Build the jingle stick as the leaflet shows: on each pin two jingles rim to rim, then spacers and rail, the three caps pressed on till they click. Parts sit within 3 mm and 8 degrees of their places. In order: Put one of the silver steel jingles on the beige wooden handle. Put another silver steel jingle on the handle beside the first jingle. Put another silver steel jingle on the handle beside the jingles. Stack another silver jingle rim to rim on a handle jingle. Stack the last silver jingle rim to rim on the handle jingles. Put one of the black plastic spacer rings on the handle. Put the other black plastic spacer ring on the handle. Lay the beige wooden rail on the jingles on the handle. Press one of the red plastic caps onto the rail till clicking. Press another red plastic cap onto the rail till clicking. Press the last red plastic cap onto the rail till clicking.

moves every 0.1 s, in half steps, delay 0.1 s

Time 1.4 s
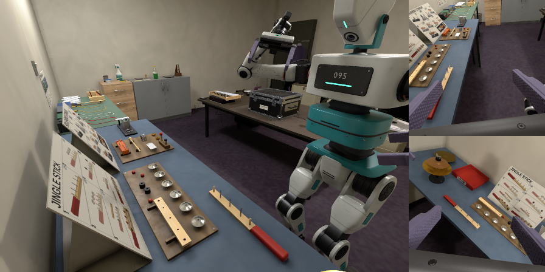C524 R560508447460552424408481535128e560522549 L605549352439540568573496568128e698567336

hold
B500500496
B500500485
B500500469
R499500502 L497500501 B500500455
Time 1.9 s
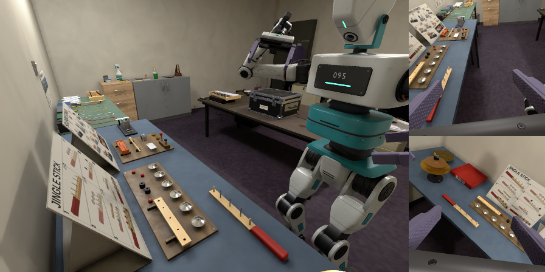C524 R560508450458552426409481538128e562522550 L602549354441540570575496566128e696567335

B500500443
R499500502 L499500502 B500500435
L499500502 B500500430
B500500429
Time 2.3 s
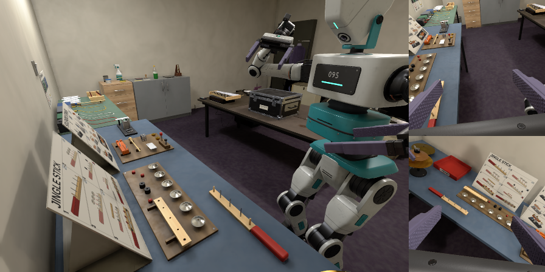C524 R561508468445552434418481553128e579523565 L585549366455540580586496551128e676567331

B500500431
B500500437
B500500446
B500500458
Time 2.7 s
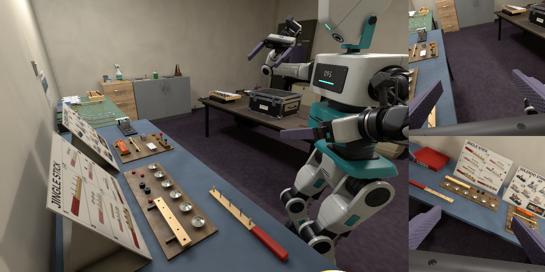C524 R566508488433552447430481569128e604523580 L569549383472540587594496533128e650567330

L500500498 B500500472
B500500487
R500500498 L502500496 B504500498
B513500501
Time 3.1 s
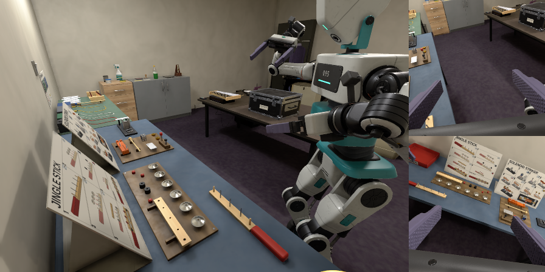C524 R568508495430552452435481574128e616523584 L564549390478540589597496526128e638567332

B524500501
B535500500
B545500500
B553500500
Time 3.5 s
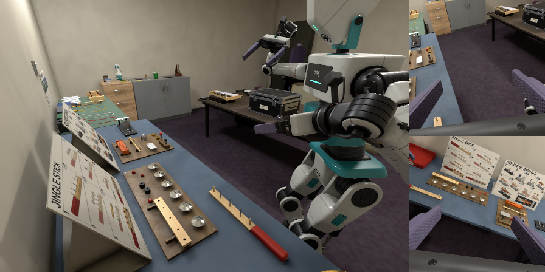C524 R557508495430552452435481574128e606522585 L552548390477540589596496526128e629567333

B558500500
B563500500
B565500500
B566500500
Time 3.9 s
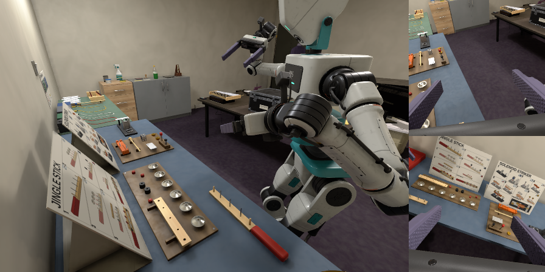C524 R530508497430552451435481574128e581522586 L526549392478540589596496526128e604567334

B565500500
B563500500
B558500501
B551500501
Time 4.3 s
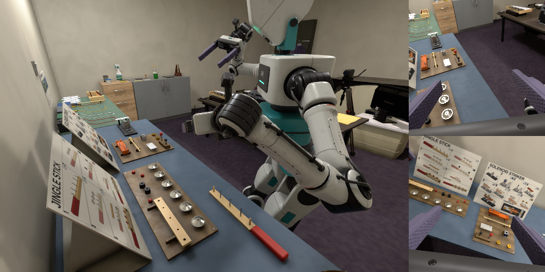C524 R502508499430552451435481574128e552522588 L498549393478540589596496526128e576567336

B543500500
B534500500
B524500500
B513500500
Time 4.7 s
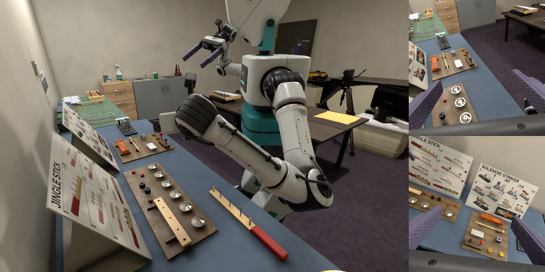C524 R484509500430552451435481573128e533522590 L480549395478540589596495526128e556567337

B504500502
B500500511
B499500523
R498500498 B500500536
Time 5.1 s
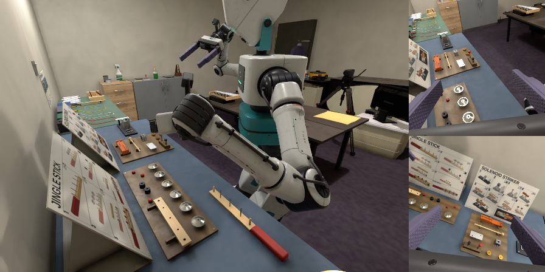C524 R482508498431552450433481572128e528522589 L480548393476540588596496528128e555567337

L500500498 B500500547
R500500498 B501500557
R500500498 B501500565
B500500571
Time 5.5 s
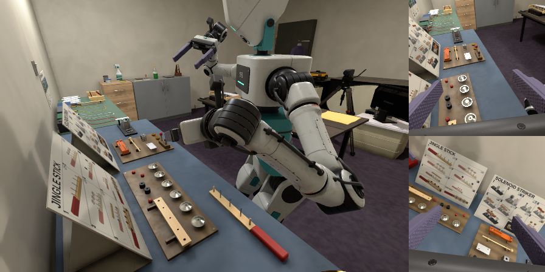C524 R477508483439552440423481561128e511522581 L491548379462540583590496543128e572567336

L502500500 B500500575
B500500576
B500500574
B500500571
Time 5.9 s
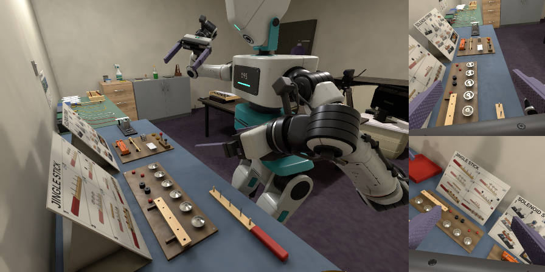C524 R474508460455552428411481542128e485522564 L512548362444540573578496562128e600567338

L500500500 B500500565
B500500558
B500500548
B500500537
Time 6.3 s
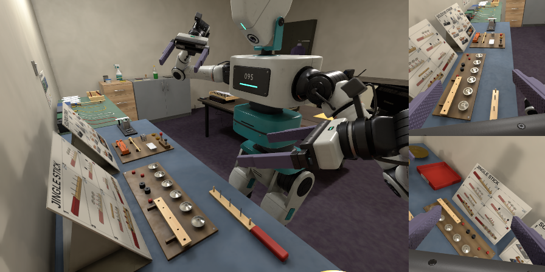C524 R476508441469552420405481524128e466522544 L532548352431540561565496576128e623567346

L497500501 B500500525
B500500512
R501500503 L497500501
hold
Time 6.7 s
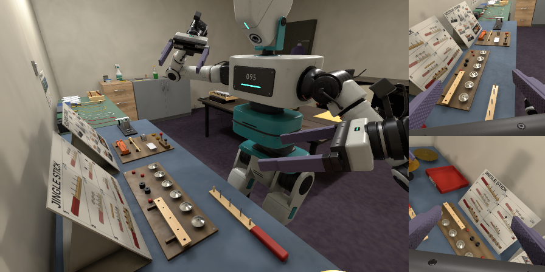C524 R477508435474552419404481518128e459522535 L539549350428540556560496580128e633567350

R499500502
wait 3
E499498
E498495
E497494
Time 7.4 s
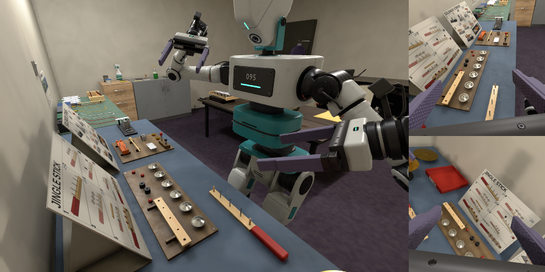C524 R477508436474552419404481518128e460522535 L538549350428540557560496580128e632567350

hold
hold
hold
hold
hold
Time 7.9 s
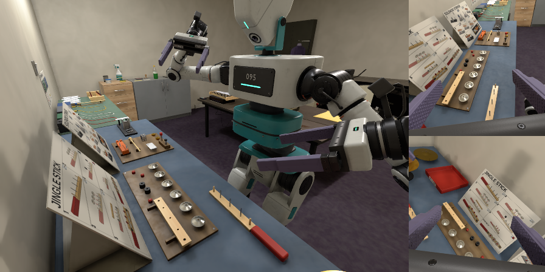C524 R477508436474552419404481518128e460522535 L538549350428540557560496580128e632567350

hold
R500502500500500500460 L498502499500500500460
R496514492501502498460 L496506492494498501460
R490530486505504496460 L488512482488498504460
R483556474510508492500 L480522469477496506500
R476576464514512490460 L472530459468494508460
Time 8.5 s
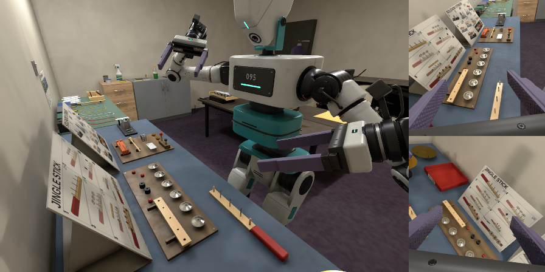C524 R475513433474555421404483520114e459523535 L536550347427542553559502580099e632567350

R472588459515512488460 L468532454466492511469
R471590461516514487470 L467532452466492511500
R471590461516514487500 L467532452464492510500
R473590461515514488500 L467532452464492510500
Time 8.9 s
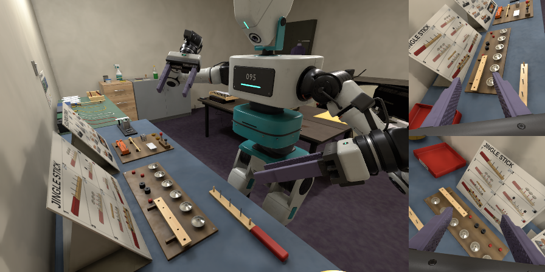C524 R469532425472566431405489528080e456528526 L529557337421548537554527580058e630569350

R476592464515514488500 L469532453464492510500
R479592467515514488500 L471530454463492509500
R481594471515514488500 L474526456463492509500
R485596473517514489500 L476522457464494507500
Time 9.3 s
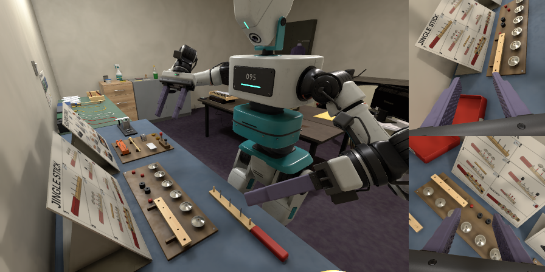C524 R464552417472576442407494536058e455536517 L523564327416550519547552571058e629572352

R488598478516514487500 L481520461463498504500
R492598480516514487500 L484518463463498502500
R493598481515514488500 L486514464463498502500
R497598483515514488500 L487512465463500502500
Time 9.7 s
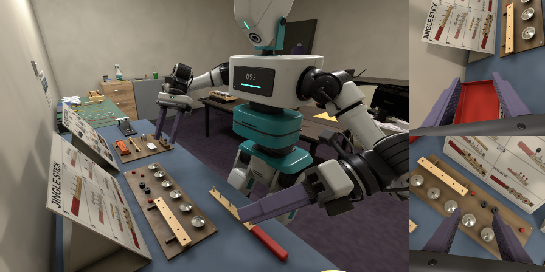C524 R462574412475586455411497546058e456543509 L518568318414551503544571555058e628574354

R497600486515512488500 L489512466464500500500
R499600487515512488500 L491512467464500500500
R501592488515512488500 L491510467461500500500
R501578488514512490500 L489510466461500500500
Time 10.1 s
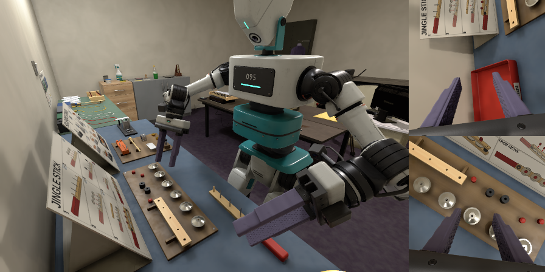C524 R461596409479592468416500554058e458551502 L516571311414549490544584533058e628575354

R500556493509508494500 L488510468462500499500
R501534496505504496500 L490510469464500500500
R501514498501502498500 L491506474464502500500
R500504500 L489504476463502497500
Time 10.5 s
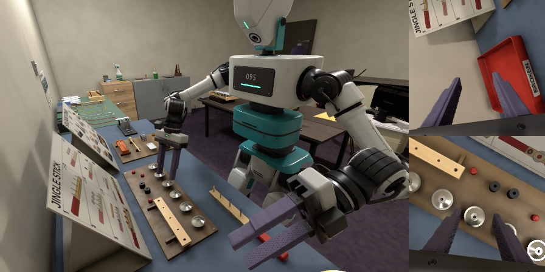C524 R461607407482595475419500558058e460556497 L514573304414545477544589507058e628576356

L490500479462502496500
L491498484462502496500
L493496488465502496500
L492494490466504494500
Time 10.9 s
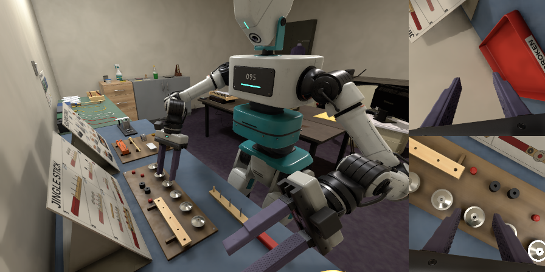C524 R461607407482595475419500558058e461556497 L511573300414539466547586481058e628577357

L492492490464504493500
L492492490463504494500
L492492490463504494500
L492492490463504494500
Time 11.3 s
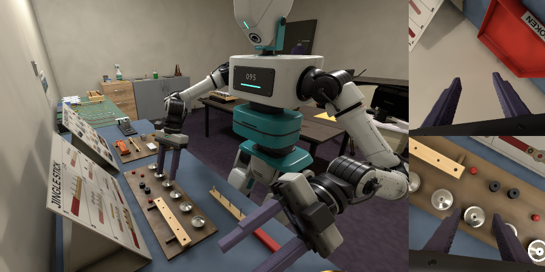C524 R461607407482595475419500558058e461556497 L510571298415533459550575457058e629577358

L491492492463504494500
L493492493464502493500
L492494494464502493500
L491490496463504494500
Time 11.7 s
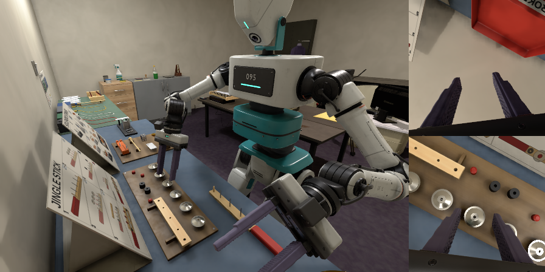C524 R461607407482595475419500558058e461556497 L508570296415525453552557437058e629577358

L491492499463504494500
L491490503464504493500
L489490509466504494500
L489486512466504494500
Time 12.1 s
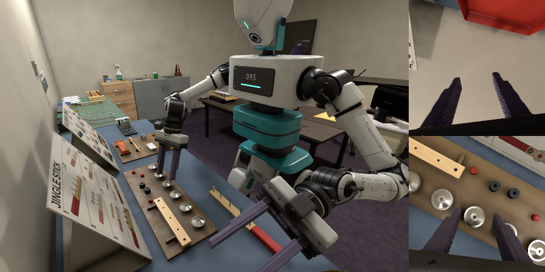C524 R461607407482595475419500558058e461556497 L506567296415515450552535422058e629578359

L489488517464504493500
L489486519464506493500
L489486519464504493500
L488486518463504494500
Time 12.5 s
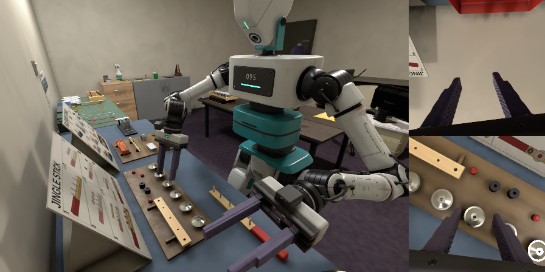C524 R461607407482595475419500558058e461556497 L503565300413506450550509414058e629579361

L487486520463504494500
L488488518464504493500
L488488521464506493500
L488486521464506493500
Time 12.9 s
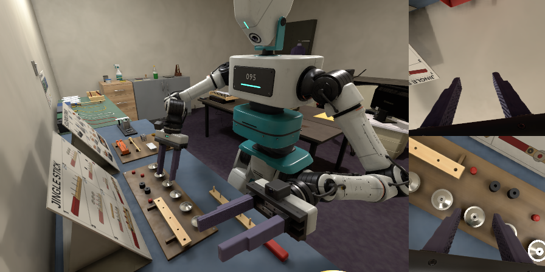C524 R461607407482595475419500558058e461556497 L501562304412497452547482414058e628581363

L488486521464504493500
L489488524464504493500
L488490528463504494500
L489490531465504496500
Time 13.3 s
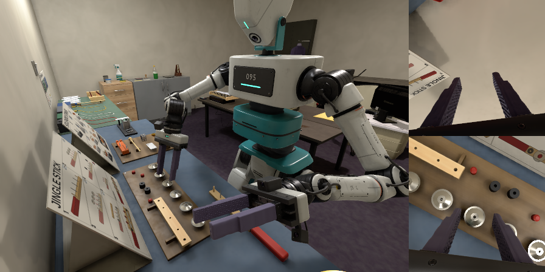C524 R461607407482595475419500558058e461556497 L498559309410489457543456421058e628581363

L489492534465504496500
L489494538463506497500
L489496541463506497500
L488496543463504497500
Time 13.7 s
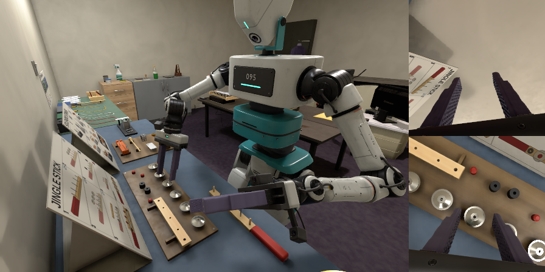C524 R461607407482595475419500558058e461556497 L496557317408481465539435435058e627584366

L489494545463504497500
L490496547463506497500
L492496545463506497500
L490498544463504497500
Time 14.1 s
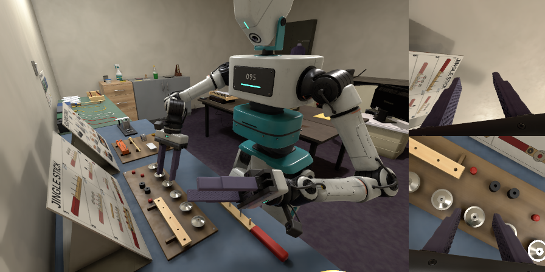C524 R461607407482595475419500558058e461556497 L493556327407475474535418454058e626586369

L489498545463504497500
L489498545463506497500
L491498547463506497500
L491498547463506497500
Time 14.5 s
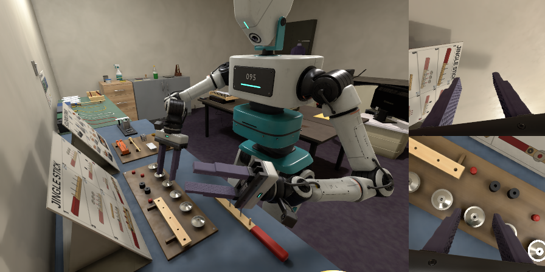C524 R461607407482595475419500558058e461556497 L491556337405471485532408478058e625588371

L492500548463506497500
L494502549462506499500
L496506553463506502500
L498510554464506503500
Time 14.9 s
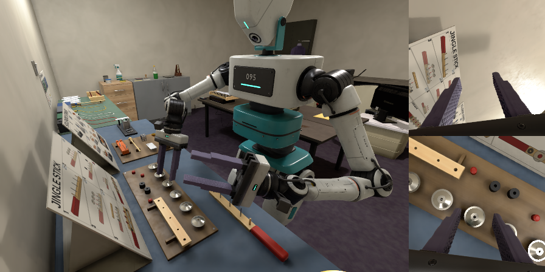C524 R461607407482595475419500558058e461556497 L489556347405470497530405504058e625588372

L499512555464508503500
L501512556464508503500
L503514557463508504500
L502516559463508504500
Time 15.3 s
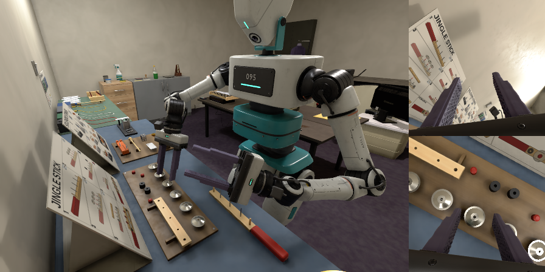C524 R461607407482595475419500558058e461556497 L489559360406468510533410528058e624590376

L501518556463508504500
L503518557463510504500
L503516557463510504500
L503516557463508504500
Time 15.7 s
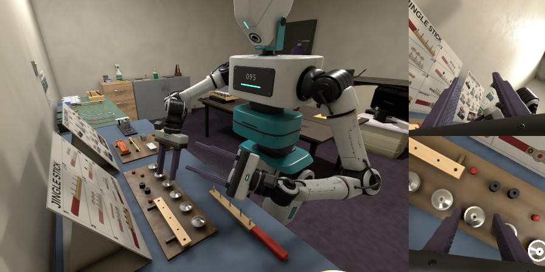C524 R461607407482595475419500558058e461556497 L490563372408470525539422549058e623591379

L502516559464508503500
L503518557466508504500
L503516553466508504500
L503514545471508504500
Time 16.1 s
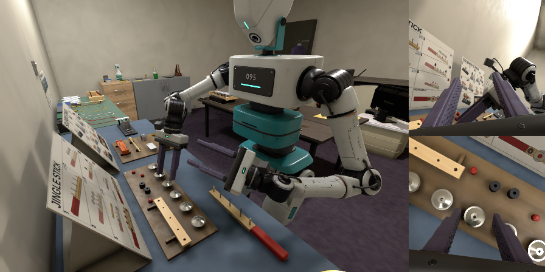C524 R461607407482595475419500558058e461556497 L490566385410476537544439566058e623591379

L502508526482504502500
L500504507
hold
hold
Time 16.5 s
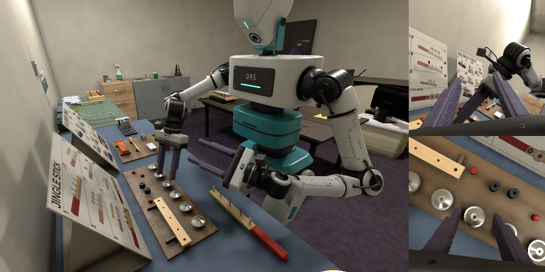C524 R461607407482595475419500558058e461556497 L491568390412479542546447571058e623591378

L500502507497502501500
L501504513493502500500
L501504510
hold
hold
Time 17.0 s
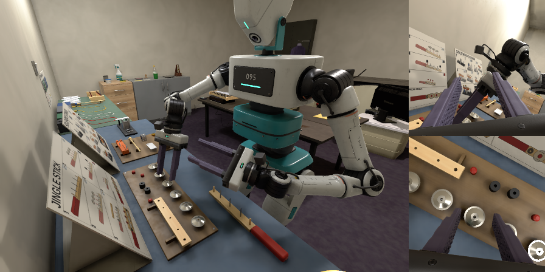C524 R461607407482595475419500558058e461556497 L491568391412480543547450573058e623591377

hold
R503510499
R504522498
R504532498
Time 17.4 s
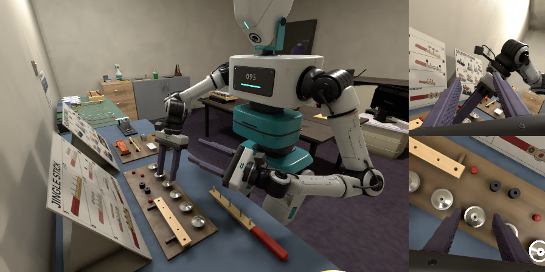C524 R462608407482595475419500558058e461556497 L491568391412480543547450573058e623591377

R501534498
R501528498
R502520501
R500510500
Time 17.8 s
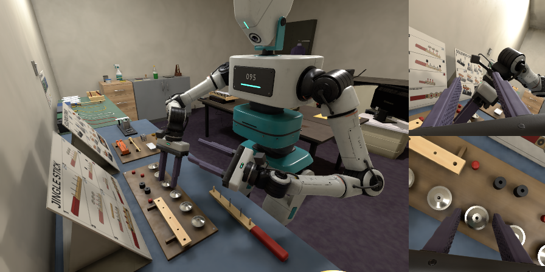C524 R462615407482595475419500558058e462559497 L491568391412480543547450573058e623591377

hold
hold
R500500500500500500476
hold
hold
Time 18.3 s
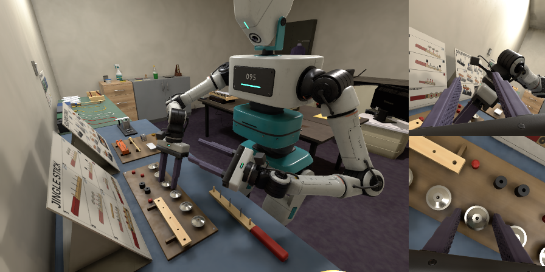C524 R462616407482595475419500558058e462560498 L491568391412480543547450573058e623591377

hold
hold
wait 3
L487494501498506503500
R500498500 L471490500498512506500
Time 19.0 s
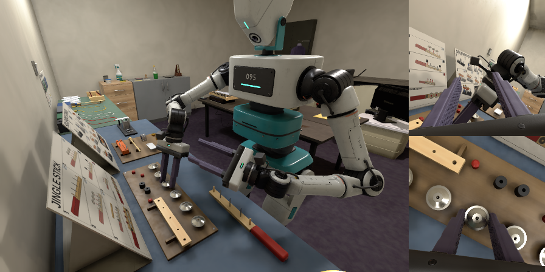C524 R462616407482595475419500558042e462560498 L491568391412480543547450573058e623591377

R500490500 L452482499500520507500
R500478500 L437476501499528509500
R500460500 L427472502497532512500
R501448498499502497500 L425472500497532512500
